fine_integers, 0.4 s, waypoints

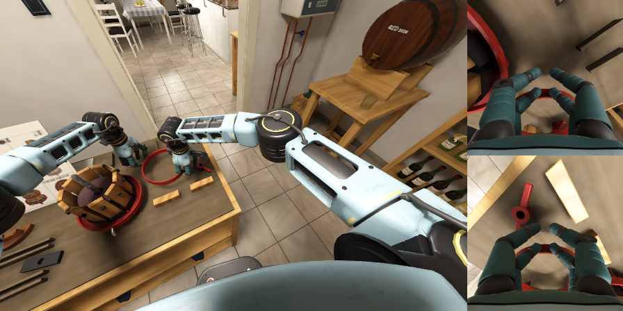R 521 71 922, 8 -1 -100, -91 41 -7, 12, tips 19 -14 131, 19 14 131, -19 14 131, -19 -14 131. L 609 274 923, 6 -5 -100, 91 -40 8, 12, tips 19 14 131, 19 -14 131, -19 -14 131, -19 14 131. Base. Camera 130 -17 1462, 60 -15 -79, -25 -97 0
52056,7142,92230,-16763,25860,-730,1152,1886,-1387,13125,1857,1385,13105,-1857,1401,13136,-1857,-1424,13109,60927,27419,92300,25688,16695,350,1158,1856,1411,13124,1857,-1367,13121,-1857,-1391,13104,-1857,1413,13107,0,0,0

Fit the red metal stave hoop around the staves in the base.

52068,7479,104057,-16744,25817,-639,1146,1886,-1363,13151,1857,1415,13115,-1857,1381,13124,-1857,-1398,13106,60709,26946,104041,25684,16707,131,1199,1856,1428,13129,1857,-1398,13132,-1857,-1366,13159,-1857,1375,13159,-3,-8,-1
